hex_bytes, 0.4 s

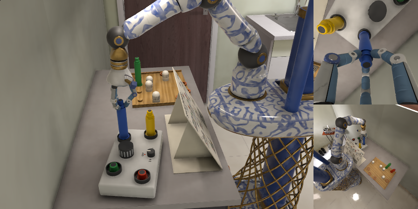R -149 534 904, -5 100 -1, -99 -5 -13, 22, tips 0 -18 145, 16 10 146, -18 10 146. Base. Camera 1552, -2 51 86, 100 3 0

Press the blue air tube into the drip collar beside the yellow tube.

7FF7F88E3800800800F1E8007D980D84B81D84C7BF81B84D800800800
